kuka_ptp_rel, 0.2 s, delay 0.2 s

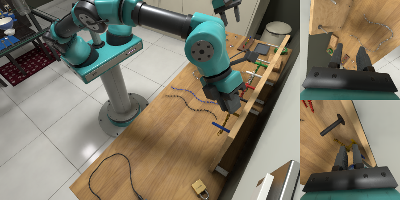R joints -17 61 44 -30 50 -54, 912 -83 1070, 55 7 -84, 83 -21 52, 16. L joints -7 24 103 -49 32 -26, 697 281 1097, 50 5 -86, -78 -40 -48, 36. Camera 988 -419 1472, -50 39 -78, 69 72 -9

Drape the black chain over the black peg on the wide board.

R: PTP_REL {A1 -0.61, A2 -4.78, A3 9.56, A4 -3.16, A5 -2.85, A6 6.38}
R: GRIP(34.6)
L: PTP_REL {A1 0.02, A2 0.06, A3 -0.08, A4 0.06, A5 0.01, A6 -0.08}
